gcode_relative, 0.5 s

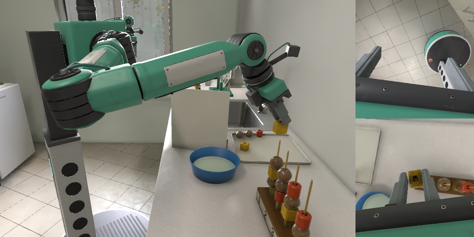R 316 -731 1183, 54 -20 -82, -34 -94 0, 24. L 441 514 1218, 0 0 -100, 0 -100 0, 110. Base. Camera -229 -1082 1409, 51 78 -36, 84 -55 -1

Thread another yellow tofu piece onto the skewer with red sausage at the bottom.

T1 G91 G1 X-65.5 Y-29.6 Z-1.5 A0.0 B-0.2 C-14.0 S23.7
